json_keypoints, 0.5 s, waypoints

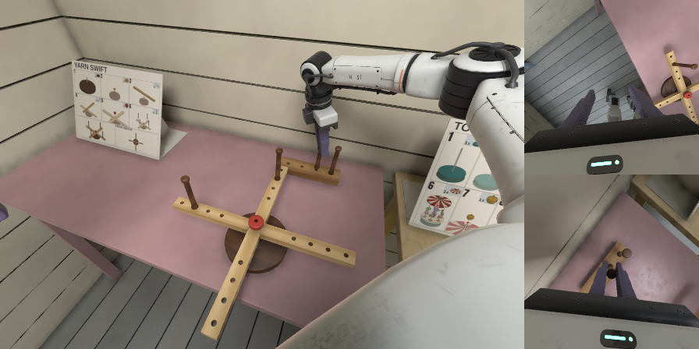R 528 -485 933, -9 -24 -97, -94 34 0, 19. L 450 219 1140, 0 0 -100, 29 -96 0, 80. Base. Head -30 45. Camera 141 -41 1378, 61 -35 -71, -50 -87 0
{"right": {"points": [538.6, -456.4, 1048.9, 546.5, -491.9, 932.9, 509.8, -478.8, 932.9]}, "left": {"points": [450.7, 219.3, 1259.8, 464.8, 171.8, 1139.6, 435.5, 267.0, 1139.9]}, "base": [0.0, 0.0, 0.000], "head": [-0.519, 0.786]}

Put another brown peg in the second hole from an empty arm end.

{"right": {"points": [476.2, -343.7, 1138.8, 475.0, -375.9, 1022.8, 456.1, -369.2, 1022.8]}, "left": {"points": [450.4, 219.3, 1259.9, 464.6, 171.8, 1139.8, 435.2, 267.0, 1140.0]}, "head": [-0.517, 0.786]}
